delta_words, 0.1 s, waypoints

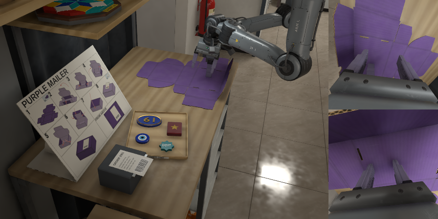R 234 756 1381, -5 100 1, -28 0 -96, 50. L 181 668 1264, -17 99 5, -95 -17 24, 77. Base. Camera 771, 1 58 81, 100 -1 0

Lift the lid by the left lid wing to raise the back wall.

R right 3 down 11 tipaway 1 tipleft 5 L left 69 down 3 away 3 tipnear 2 ccw 4 tipright 6 open 17 B500500500
